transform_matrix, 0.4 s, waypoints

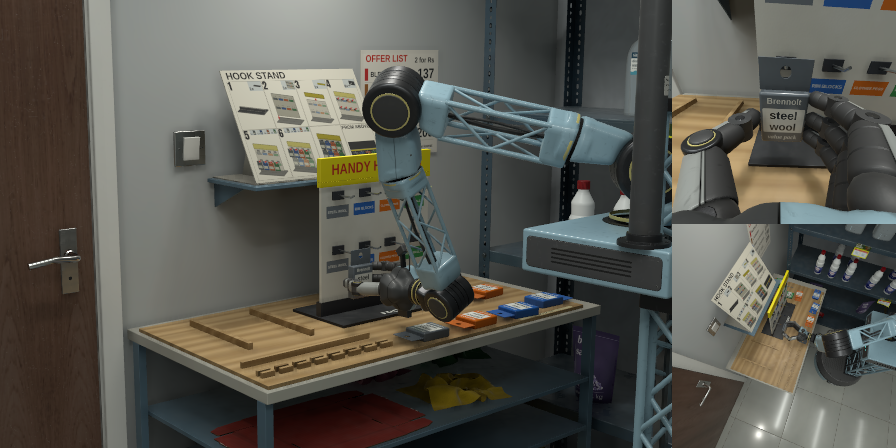R 724 117 117, 100 -3 -5, -3 -100 0, 60, tips 0 -43 175, 30 40 178, 0 39 178, -30 39 178. Base. Camera -947 1688 658, 74 -65 -17, -66 -75 0
matrix: 0.049 -0.034 0.998 0.724 -0.006 -0.999 -0.034 0.117 0.999 -0.004 -0.049 0.117; gripper: 0.060; thumb: 0.000 -0.043 0.175; index: 0.030 0.040 0.178; middle: 0.000 0.039 0.178; ring: -0.030 0.039 0.178
base: 0.000 0.000 0.000

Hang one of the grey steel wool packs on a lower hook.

matrix: 0.057 -0.046 0.997 0.759 0.004 -0.999 -0.046 0.112 0.998 0.006 -0.056 0.117; gripper: 0.045; thumb: 0.000 -0.041 0.175; index: 0.030 0.039 0.177; middle: 0.000 0.038 0.177; ring: -0.030 0.038 0.177
